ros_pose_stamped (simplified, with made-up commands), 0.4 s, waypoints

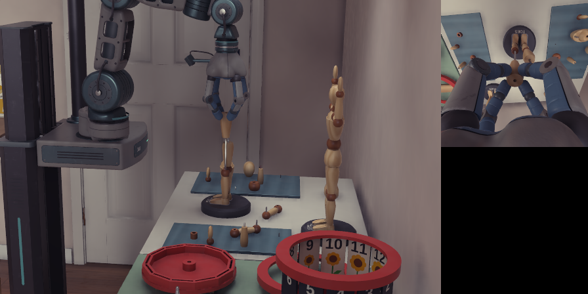R 451 -202 274, 0 0 -100, 76 65 0, 24, tips 0 -20 157, 21 0 157, 0 23 157, -22 0 157. Base. Camera 620 -1902 631, -10 96 -25, 99 11 1
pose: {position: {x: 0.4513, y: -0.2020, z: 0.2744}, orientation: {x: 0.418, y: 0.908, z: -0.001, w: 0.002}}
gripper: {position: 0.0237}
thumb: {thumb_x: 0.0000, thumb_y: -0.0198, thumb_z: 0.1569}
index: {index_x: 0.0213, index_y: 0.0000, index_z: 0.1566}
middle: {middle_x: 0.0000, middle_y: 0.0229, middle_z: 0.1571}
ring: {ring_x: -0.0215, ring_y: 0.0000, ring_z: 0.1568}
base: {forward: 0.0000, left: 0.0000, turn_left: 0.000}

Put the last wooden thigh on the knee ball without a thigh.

pose: {position: {x: 0.4517, y: -0.2008, z: 0.2462}, orientation: {x: 0.418, y: 0.908, z: 0.000, w: 0.001}}
gripper: {position: 0.0091}
thumb: {thumb_x: 0.0000, thumb_y: -0.0136, thumb_z: 0.1543}
index: {index_x: 0.0123, index_y: 0.0000, index_z: 0.1526}
middle: {middle_x: 0.0000, middle_y: 0.0099, middle_z: 0.1511}
ring: {ring_x: -0.0109, ring_y: 0.0000, ring_z: 0.1523}
